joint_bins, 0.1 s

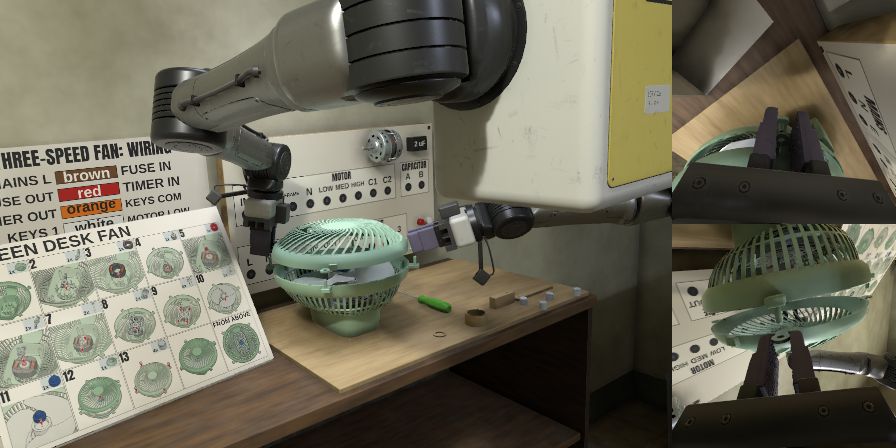R joints 4 54 -43 130 -2 -22 44, 406 -157 179, 73 63 -28, -65 76 0, 16. L joints 84 9 -105 63 83 -73 98, 636 43 170, 12 10 -99, 65 -76 0, 16. Torso joints 430. Base. Camera -314 591 431, 77 -60 -20, -62 -78 -6

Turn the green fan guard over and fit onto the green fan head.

127 127 128 127 127 129 128 18 127 128 128 127 127 129 128 1 128 128 128 128
